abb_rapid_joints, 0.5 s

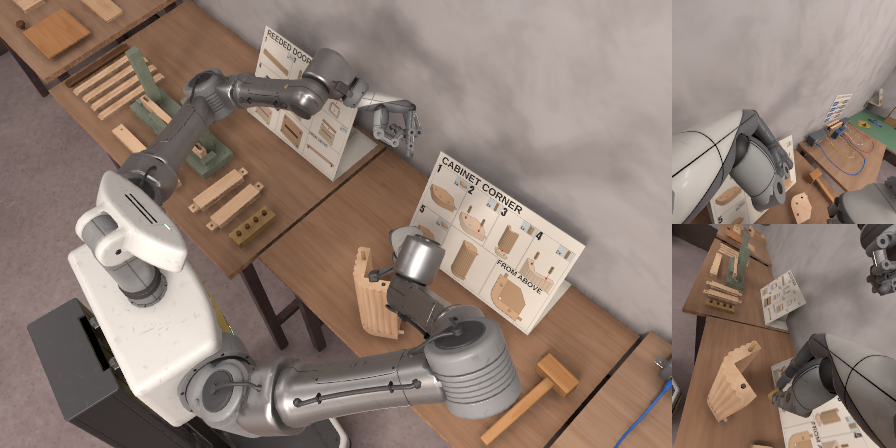R joints 115 61 -131 134 46 -16 58, 512 -87 350, -1 -5 -100, 43 90 -5, 0, tips 16 38 135, 18 60 136, 7 47 74, -11 45 66. L joints 57 53 -34 120 76 -57 75, 627 48 519, -19 -74 -64, -97 25 0, 0, tips 22 -47 87, 19 -51 134, 7 -47 80, -11 -43 72. Torso joints 835. Camera 145 -606 1572, 21 48 -85, 83 -55 -10
T_ROB_R: MoveAbsJ [115.0,60.7,-130.7,133.7,46.2,-15.7,57.6], vmax, fine, tool0;
T_ROB_R: g_MoveTo 0.0;
T_ROB_R: Set_thumb [16.4,37.5,134.5];
T_ROB_R: Set_index [17.9,59.7,136.1];
T_ROB_R: Set_middle [7.0,47.1,74.3];
T_ROB_R: Set_ring [-10.6,44.6,65.7];
T_ROB_L: MoveAbsJ [57.0,53.0,-34.4,119.6,76.2,-57.3,74.7], vmax, fine, tool0;
T_ROB_L: g_MoveTo 0.0;
T_ROB_L: Set_thumb [22.5,-47.5,86.7];
T_ROB_L: Set_index [18.8,-51.1,134.3];
T_ROB_L: Set_middle [7.1,-47.0,79.9];
T_ROB_L: Set_ring [-10.5,-43.3,71.8];
Set_torso [834.9];

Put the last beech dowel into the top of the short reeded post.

T_ROB_R: MoveAbsJ [114.1,58.2,-130.0,136.7,44.7,-14.7,54.3], vmax, fine, tool0;
T_ROB_R: g_MoveTo 0.4;
T_ROB_R: Set_thumb [16.3,42.2,133.3];
T_ROB_R: Set_index [18.4,54.1,134.3];
T_ROB_R: Set_middle [6.9,47.1,74.8];
T_ROB_R: Set_ring [-10.6,44.6,66.0];
T_ROB_L: MoveAbsJ [57.0,53.0,-34.4,119.5,76.1,-57.3,74.7], vmax, fine, tool0;
T_ROB_L: Set_thumb [22.4,-47.6,87.6];
T_ROB_L: Set_index [18.5,-52.0,134.9];
T_ROB_L: Set_middle [7.1,-47.0,79.8];
T_ROB_L: Set_ring [-10.5,-43.3,71.7];
